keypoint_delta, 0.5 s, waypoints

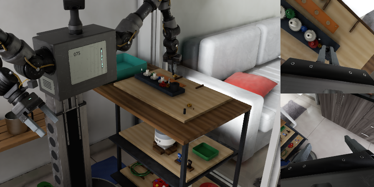R -312 576 936, 68 71 -18, -11 -15 -98, 110. L 218 772 1946, 14 95 27, 90 -1 -44, 13. Base. Camera 943, 0 44 90, 100 0 0

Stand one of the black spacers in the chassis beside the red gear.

R501500500 L483527536479500515499499498 B500500500
